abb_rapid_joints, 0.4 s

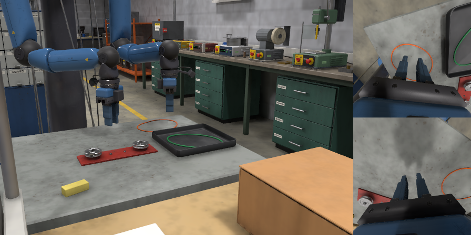R joints -39 2 93 0 -95 10, 365 16 56, 0 -1 -100, -48 88 -1, 25. L joints 9 -10 108 0 -98 -131, 368 260 70, 0 0 -100, 85 -53 0, 25. Torso joints 845. Base. Camera 1435 -430 391, -80 54 -27, 56 83 0
T_ROB_R: MoveAbsJ [-39.3,1.9,93.3,-0.3,-95.4,10.3], vmax, fine, tool0;
T_ROB_R: g_MoveTo 24.6;
T_ROB_L: MoveAbsJ [8.8,-10.3,108.4,0.1,-97.8,-130.7], vmax, fine, tool0;
T_ROB_L: g_MoveTo 25.4;
Set_torso [845.0];
Set_base [0.0,0.0,0.0];

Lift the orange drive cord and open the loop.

T_ROB_R: MoveAbsJ [-46.5,13.4,76.7,0.2,-90.2,17.1], vmax, fine, tool0;
T_ROB_L: MoveAbsJ [13.6,-19.6,111.5,0.0,-91.8,-135.4], vmax, fine, tool0;
Set_base [-0.1,-0.2,0.0];
